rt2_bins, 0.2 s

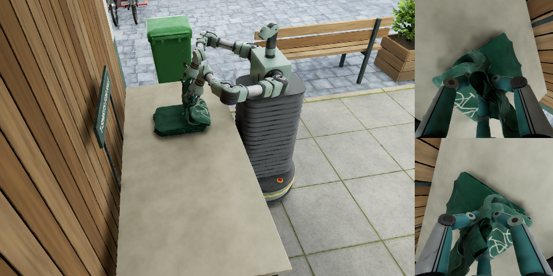R 557 -131 1014, 44 -1 -90, -90 3 -44, 5, tips 0 -14 143, 7 5 141, -7 5 142. L 563 87 1015, 44 -1 -90, 90 -3 44, 7, tips 0 12 144, 9 -7 142, -8 -7 142. Base. Camera 729 1694 2117, -12 -75 -65, -98 20 -4

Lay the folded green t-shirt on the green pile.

0 134 128 122 128 128 128 238 128 128 128 128 128 128 128 128 128 134 128 122 128 128 128 237 128 128 128 128 128 128 128 128 128 128 128 128
